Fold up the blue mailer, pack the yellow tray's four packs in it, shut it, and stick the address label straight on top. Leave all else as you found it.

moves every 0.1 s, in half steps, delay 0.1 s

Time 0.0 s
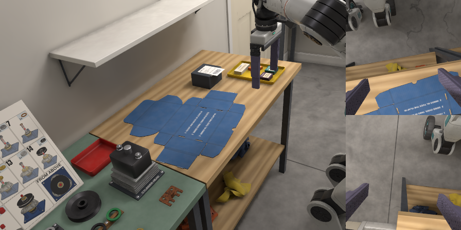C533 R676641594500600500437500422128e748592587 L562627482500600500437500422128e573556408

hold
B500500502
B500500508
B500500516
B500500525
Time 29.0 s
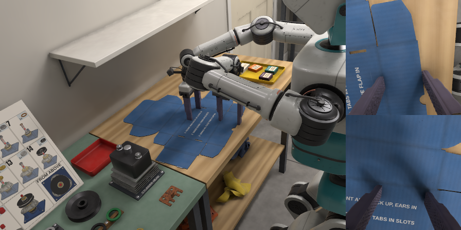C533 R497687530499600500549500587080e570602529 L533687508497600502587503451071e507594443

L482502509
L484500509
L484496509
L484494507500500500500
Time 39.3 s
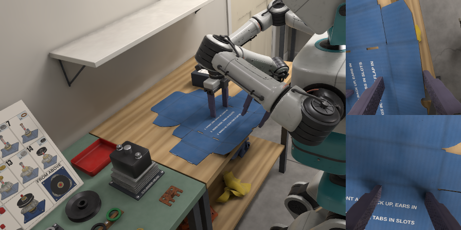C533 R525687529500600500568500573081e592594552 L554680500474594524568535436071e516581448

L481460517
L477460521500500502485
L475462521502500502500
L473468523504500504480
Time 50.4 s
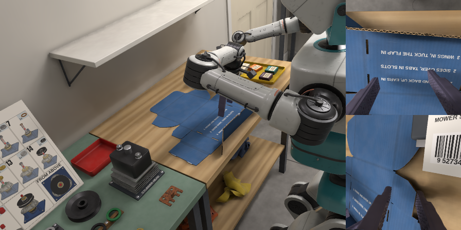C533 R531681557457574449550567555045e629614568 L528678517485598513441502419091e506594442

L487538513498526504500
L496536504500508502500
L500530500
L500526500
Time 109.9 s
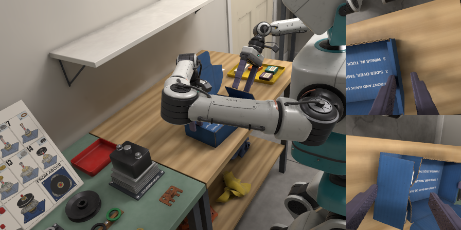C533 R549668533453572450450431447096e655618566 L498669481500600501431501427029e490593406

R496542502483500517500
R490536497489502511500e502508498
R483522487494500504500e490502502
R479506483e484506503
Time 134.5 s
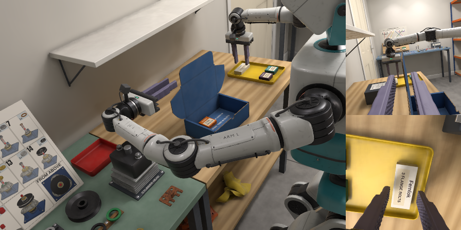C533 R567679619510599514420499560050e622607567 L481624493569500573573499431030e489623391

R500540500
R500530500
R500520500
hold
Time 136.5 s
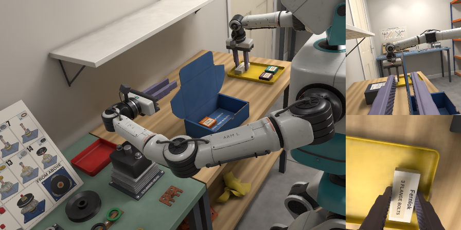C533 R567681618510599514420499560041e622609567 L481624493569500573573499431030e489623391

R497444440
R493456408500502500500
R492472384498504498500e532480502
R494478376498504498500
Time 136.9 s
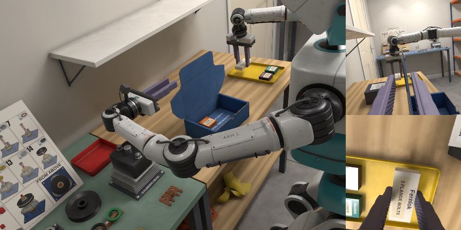C533 R565672600510598515421499561041e631604568 L481624493569500573573499431030e489623391

R494480374
R494480374498504500500
R492480374
R492478372496504500500
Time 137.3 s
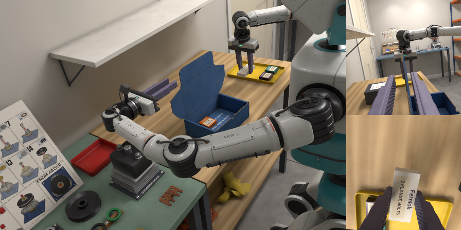C533 R564667572510598515422498563041e632602568 L481624493569500573573499431030e489623391

R490478372e466480494
R482480375498502498500
R474482377498504498500
R460486380498504500500
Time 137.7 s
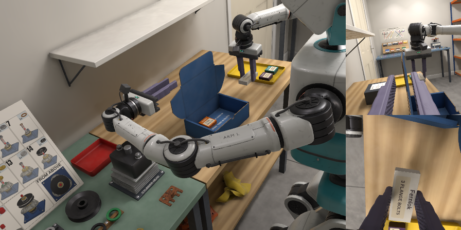C533 R560663545511598514424499565041e621598566 L481624493569500573573499431030e489623391

R446490385498504500500
R435494391498504500500
R423494398498504500500
R419496404
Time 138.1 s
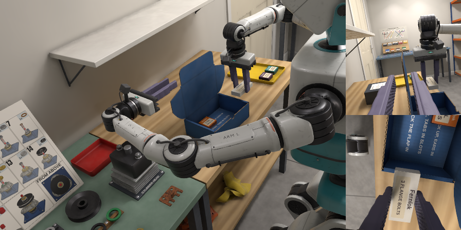C533 R545661521512598513426500567041e598596556 L481624493569500573573499431030e489623391

R420504412500502502500e410492430
R439526433500502502500
R460550460500502502500
R481568483
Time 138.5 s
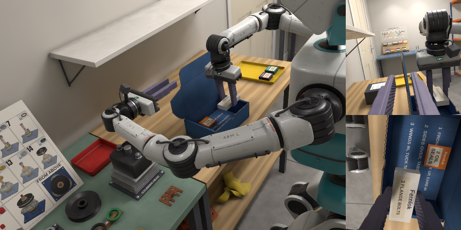C533 R531666506512598513427500569041e582597544 L481624493569500573573499431030e489623391

R494572496
R498566500
R500556502
R500538502
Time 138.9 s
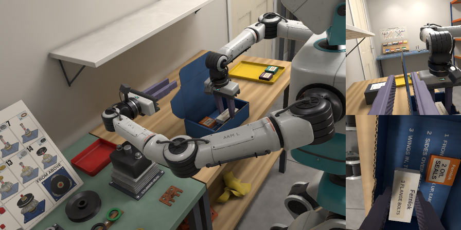C533 R531681505512598513427500569041e580605543 L481624493569500573573499431030e489623391

R500522500
R500516500
R500516500500500500510
R500510500500500500508
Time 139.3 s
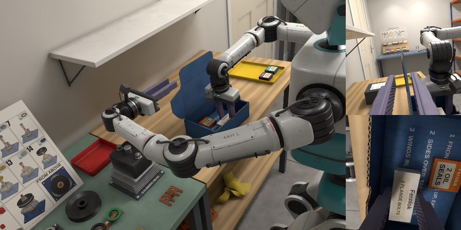C533 R531685505512598513427500569041e580607543 L481624493569500573573499431030e489623391

hold
hold
hold
hold
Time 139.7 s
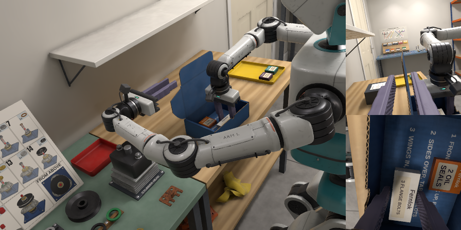C533 R531686505512598513427500569049e580607543 L481624493569500573573499431030e489623391

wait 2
R500478500
R500452500
R500430500
R502416504500500500503
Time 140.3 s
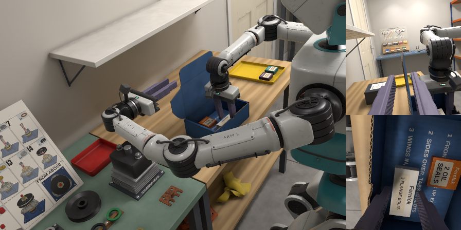C533 R531679505511599513427500569049e581603544 L481624493569500573573499431030e489623391

R515418519
R532430540500498500507
R550458572
R565486595500496498512
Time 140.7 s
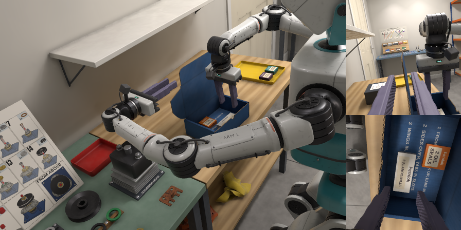C533 R535662512510599513427499568052e590595551 L481624493569500573573499431030e489623391

R571500605500496498500
R573502602500496498503
R573502601500496498500
R573504602500496498500e606504537
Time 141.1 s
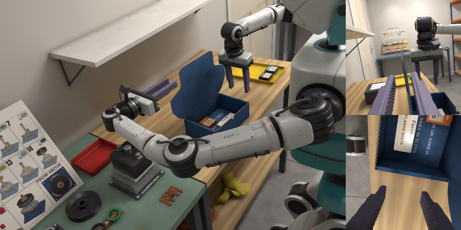C533 R552662534510599513425500566064e613597564 L481624493569500573573499431030e489623391

R573508604500496498500
R571510603502496500500
R571512603502496500500
R571512603502496498500
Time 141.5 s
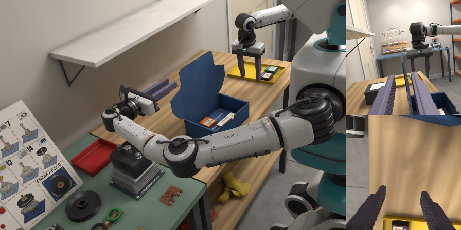C533 R568663557510599513422499563064e637600568 L481624493569500573573499431030e489623391

R571514603500496498500
R569516601500496500500
R565520591502496500500
R554526575
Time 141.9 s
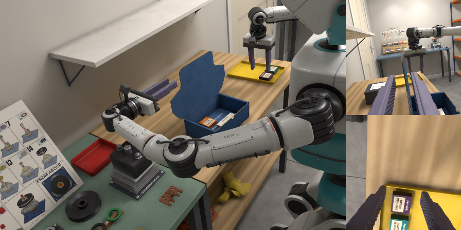C533 R584667579509599513421500561064e654604566 L481624493569500573573499431030e489623391

R532536546502498498500
R513540521e508502498
R502526506
hold
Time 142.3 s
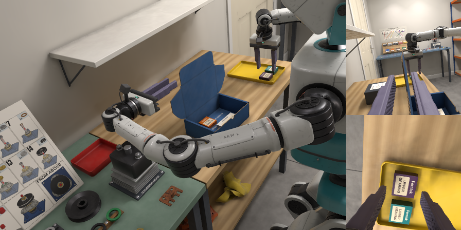C533 R591675588510599514420500560064e658605565 L481624493569500573573499431030e489622391

hold
hold
hold
hold
R498518500
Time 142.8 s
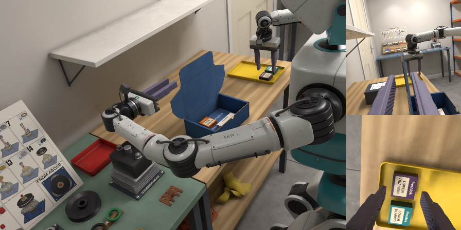C533 R590675588510598514420500560064e658605565 L481624493569500573573499431030e489622391

R496538500
R498544500
R500538500
R500530500
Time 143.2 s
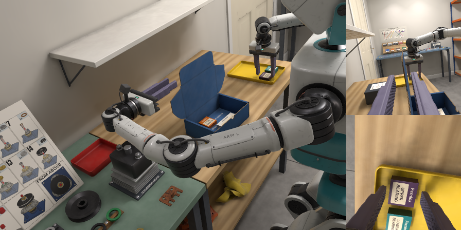C533 R590684588510598514420500560064e656607566 L481624493569500573573499431030e489622391

R500520500
hold
R500502500
R500500500500502502496
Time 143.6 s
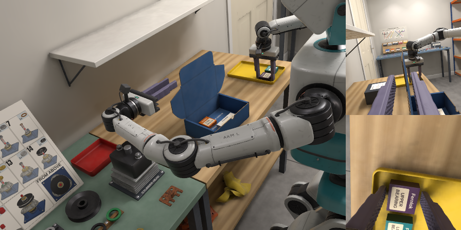C533 R590686588510598514420500560064e656608566 L481624493569500573573499431030e489622391

hold
R500500500500500500500
R500500500500500500496
hold
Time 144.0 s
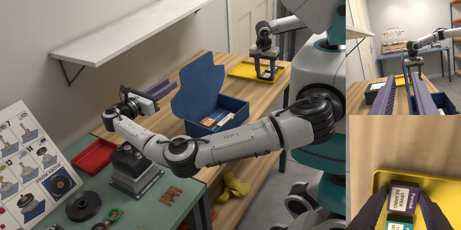C533 R590686588510599514420499560058e657608566 L481624493569500573573499431030e489622391

R500500500500500500496
hold
R500500500500500500496
hold
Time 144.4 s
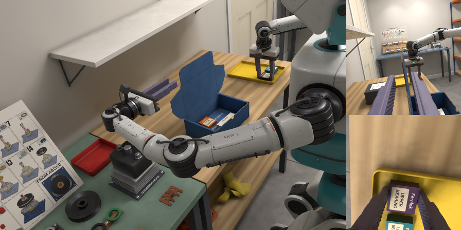C533 R590686588510599514420499560051e657608566 L481624493569500573573499431030e489622391

R500500500500500500496
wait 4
R500480500
R498458496500496500500
R483442477500482500500
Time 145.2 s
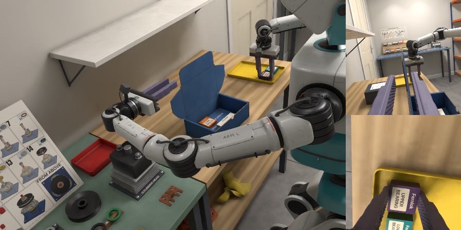C533 R590681588509599514419499559051e657607566 L481624493569500573573499431030e489622391

R466440452500464500500
R446450427500444498500
R433462409500430498500e458482508
R429468399500424500500e448476507
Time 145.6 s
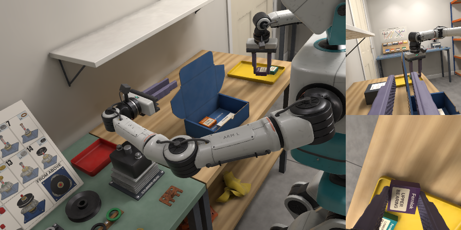C533 R579670573504598517403500523051e651604567 L481624493569500573573499431030e489622391

R429468397500424500500
R427470399498426500500
R421472402498430500500
R415478406498440500500
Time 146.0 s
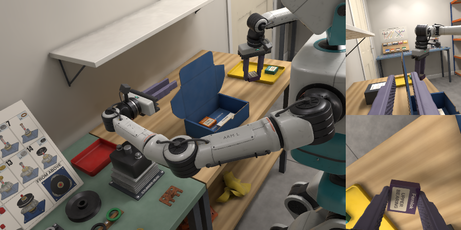C533 R562664551494598517406500466051e635600568 L481624493569500573573499431030e489623391

R409482410500448502500
R406488417500458502500e399480477
R400490423500466502500
R396494427498474500500
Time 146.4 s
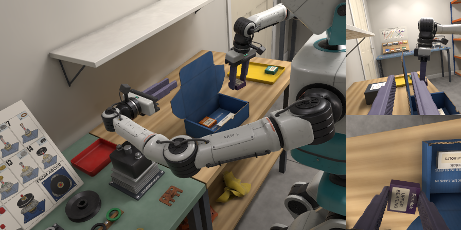C533 R540661532489598514422500437051e611596563 L481624493569500573573499431030e489622391

R399502433498478500500
R424524452500484502500
R452550470500492504500
R477568489
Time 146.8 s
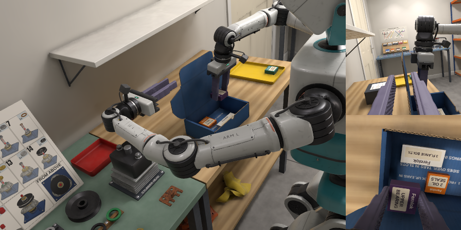C533 R523666521488599512431500428051e594599554 L481624493569500573573499431030e489623391

R494572498500500502500
R500566502
R502554502500500500500
R500538500
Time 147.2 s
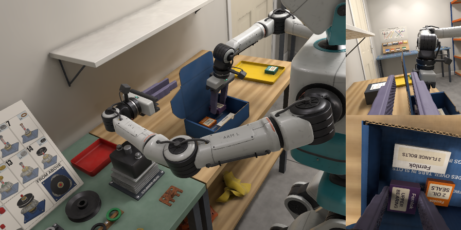C533 R522681521487598512431500427051e593606554 L481624493569500573573499431030e489623391

R500522500
R500516500
R500514502500500500510
R500510502500500500508
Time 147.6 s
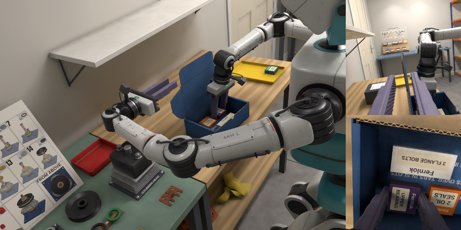C533 R522685521487598512431500427051e593608554 L481624493569500573573499431030e489623391

R500502500
hold
hold
hold
